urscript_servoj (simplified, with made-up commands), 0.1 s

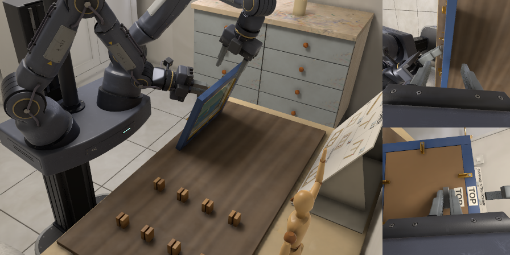R joints -61 53 -1 115 26 -50 81, 381 255 178, 69 66 -29, 35 4 94, 11. L joints 25 32 44 73 -32 107 -63, 443 263 273, -34 -4 -94, 93 11 -34, 60. Torso joints 531. Base. Camera 1031 -653 794, -52 64 -56, 78 63 1
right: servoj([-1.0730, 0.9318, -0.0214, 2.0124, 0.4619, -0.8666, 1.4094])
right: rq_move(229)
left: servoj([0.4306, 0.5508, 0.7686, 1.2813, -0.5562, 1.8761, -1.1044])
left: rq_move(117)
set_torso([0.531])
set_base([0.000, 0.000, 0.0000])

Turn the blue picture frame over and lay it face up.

right: servoj([-1.0741, 0.9308, -0.0217, 2.0136, 0.4609, -0.8728, 1.4094])
right: rq_move(255)
left: servoj([0.4458, 0.5451, 0.7676, 1.3190, -0.5527, 1.8443, -1.1010])
